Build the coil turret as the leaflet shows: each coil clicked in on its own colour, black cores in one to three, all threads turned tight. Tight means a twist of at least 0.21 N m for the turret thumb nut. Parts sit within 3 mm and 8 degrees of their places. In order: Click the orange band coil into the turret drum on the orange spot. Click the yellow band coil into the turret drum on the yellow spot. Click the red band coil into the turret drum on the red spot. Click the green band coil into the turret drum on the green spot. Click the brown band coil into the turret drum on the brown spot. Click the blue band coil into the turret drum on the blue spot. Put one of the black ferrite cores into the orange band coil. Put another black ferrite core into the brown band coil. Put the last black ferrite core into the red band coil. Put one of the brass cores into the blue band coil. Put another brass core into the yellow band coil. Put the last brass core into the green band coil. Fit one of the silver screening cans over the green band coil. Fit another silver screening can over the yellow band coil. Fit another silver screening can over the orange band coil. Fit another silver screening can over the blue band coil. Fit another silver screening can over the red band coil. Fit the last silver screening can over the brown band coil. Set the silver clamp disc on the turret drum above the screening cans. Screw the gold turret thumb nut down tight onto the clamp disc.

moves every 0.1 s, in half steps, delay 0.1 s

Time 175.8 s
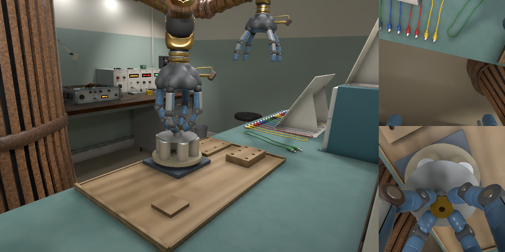C515 R494549432500600500460500408028t500476680i524500680m501524680r476500680e491413351 L577499538500600500531500405195t500610679i610500679m500390679r390500679e488447591

R496502498500602500500t500509495i487500493m499484492r515499492
R496502498500602500500t500514492i480500488m499477488r522499488
R497500500500600500500t500514492i479501488m499477488r522499488
R497498500500600500500
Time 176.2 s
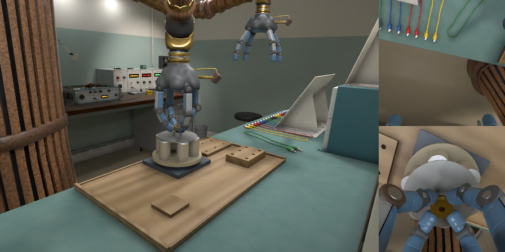C515 R494549432500600500408500461026t500478679i523500679m501523679r477500679e486424344 L577499538500600500531500405195t500610679i610500679m500390679r390500679e488447591

R497498500499600498500
R497498500499602498500r521500488e471558479
R497498500502604499500
R497498500500606500500
